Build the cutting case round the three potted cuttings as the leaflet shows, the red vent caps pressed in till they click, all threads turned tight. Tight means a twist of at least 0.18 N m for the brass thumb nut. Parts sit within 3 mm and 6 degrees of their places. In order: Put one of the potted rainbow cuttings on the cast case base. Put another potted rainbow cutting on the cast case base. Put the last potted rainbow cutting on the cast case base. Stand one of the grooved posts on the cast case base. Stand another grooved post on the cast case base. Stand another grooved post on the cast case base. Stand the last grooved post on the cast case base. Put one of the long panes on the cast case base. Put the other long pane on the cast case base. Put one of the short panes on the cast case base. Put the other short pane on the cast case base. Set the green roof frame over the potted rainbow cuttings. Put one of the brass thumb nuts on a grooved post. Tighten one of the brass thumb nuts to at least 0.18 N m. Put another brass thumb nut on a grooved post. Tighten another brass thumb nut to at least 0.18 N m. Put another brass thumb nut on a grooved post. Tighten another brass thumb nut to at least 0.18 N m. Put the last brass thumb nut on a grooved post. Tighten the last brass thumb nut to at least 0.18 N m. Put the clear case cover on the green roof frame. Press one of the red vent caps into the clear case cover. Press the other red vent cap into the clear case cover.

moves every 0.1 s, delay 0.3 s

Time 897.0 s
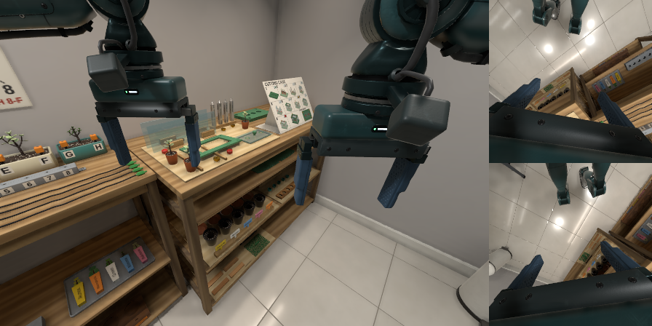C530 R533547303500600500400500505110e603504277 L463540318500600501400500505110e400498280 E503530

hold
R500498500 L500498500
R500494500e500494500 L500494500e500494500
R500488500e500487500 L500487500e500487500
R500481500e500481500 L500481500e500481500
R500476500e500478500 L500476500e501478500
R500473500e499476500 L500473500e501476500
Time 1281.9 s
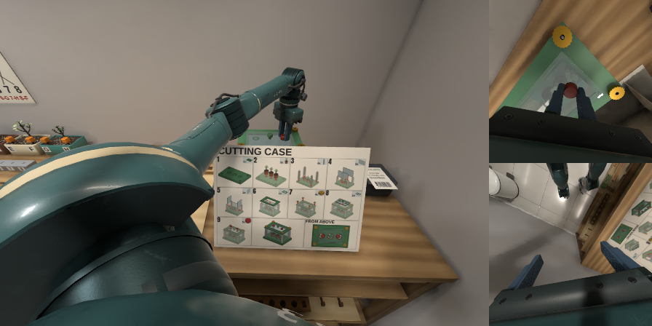C539 R577544250500600500440500580110e603502180 L537595409501600500548500412024e488550352 E553538

L499511500
hold
hold
L500511500
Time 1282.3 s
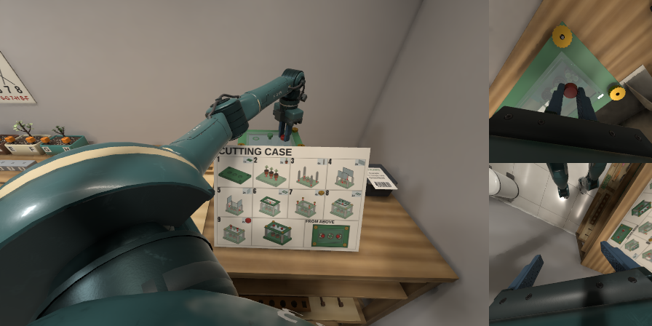C538 R578544250500600500440500580110e603502181 L537595410502600501548500412024e488550353 E553538

hold
L500510500
L500507500
L500503500
L500499500
L500496500499500500500
L500495500
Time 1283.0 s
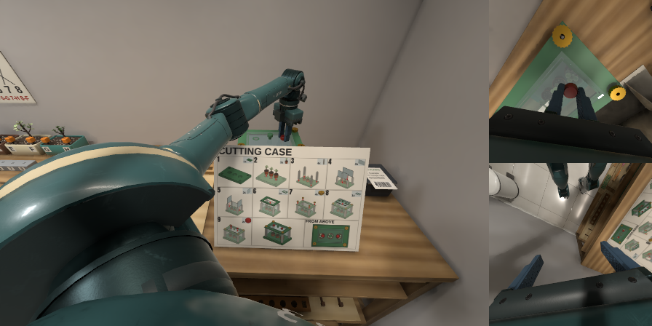C539 R578544250500600500440500580110e603502180 L537595410501600501548500412024e488550353 E553538

hold
hold
hold
L500501500
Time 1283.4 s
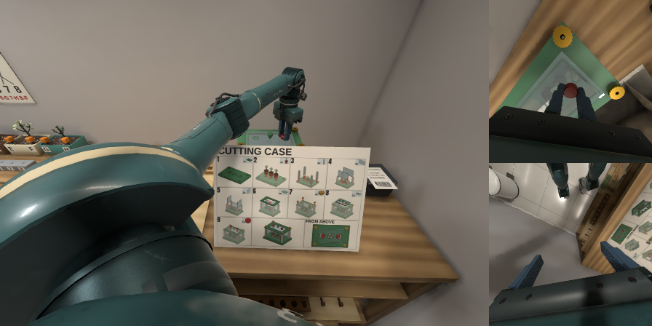C539 R577544250500600500440500580110e603502180 L537594409501600500548499412024e489549352 E553538

L500502500
L500503500
L500504501
hold
hold
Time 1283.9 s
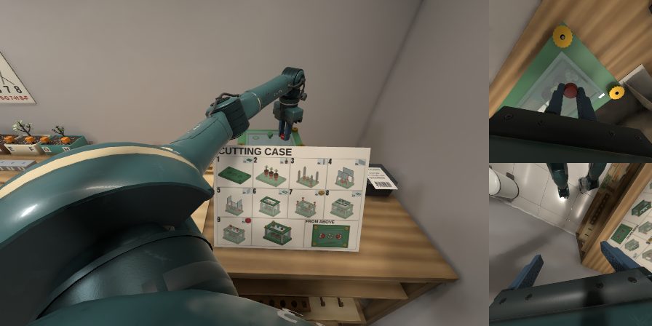C539 R577544250500600500440500580110e603502180 L537595410501600500548499412024e489549352 E553538

hold
L499501500500500500518
hold
hold
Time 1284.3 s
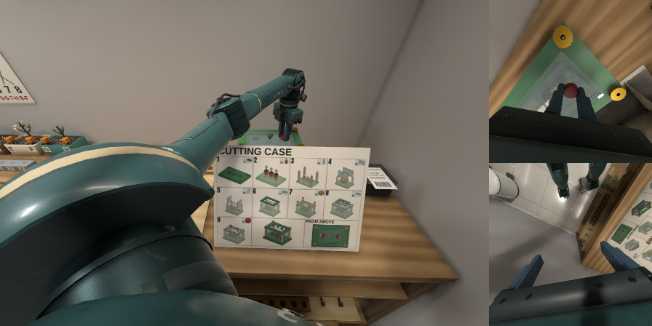C539 R577544250500600500440500580110e603502180 L537595410501600500548500412024e489549352 E553538

hold
hold
hold
L501494499
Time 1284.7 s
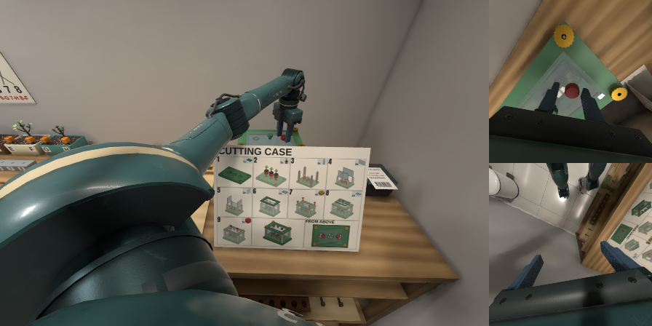C539 R577544250500600500440500580110e603502180 L537595410501600500548500412042e489550352 E553538

L501486499
L500477500
L500472501
L500474500
L500481500
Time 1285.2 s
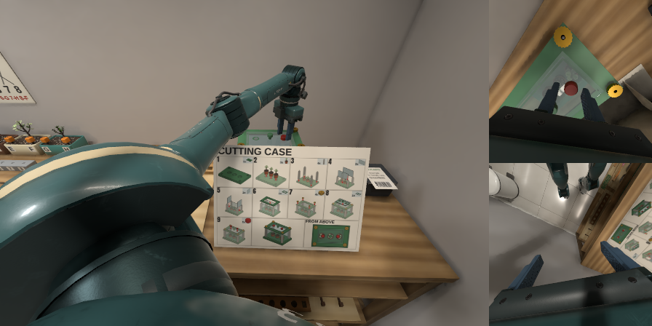C539 R577544250500600500440500580110e603502180 L537590410501600500548500412042e489547352 E553538

L500490500
hold
hold
hold
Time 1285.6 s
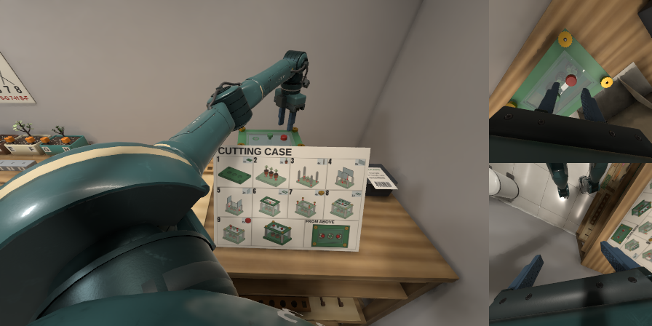C539 R577544250500600500440500580110e603502180 L537582410501600500548500412042e490543352 E553538

B497502499
B490508495
B479516490
B469524486
B461530483
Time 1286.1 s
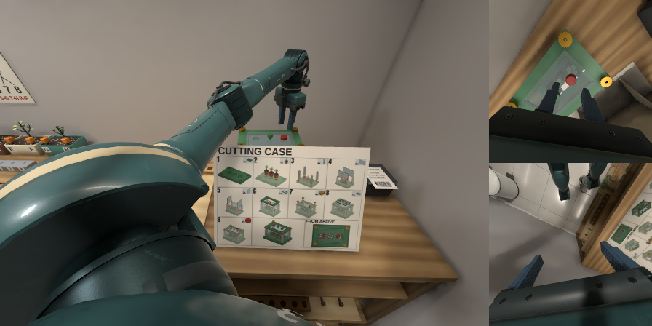C539 R577544250500600500440500580110e602502180 L537582410501600500548500412042e490543352 E553538

L498499500 B458533480
B459533480
B463529482
B470524486
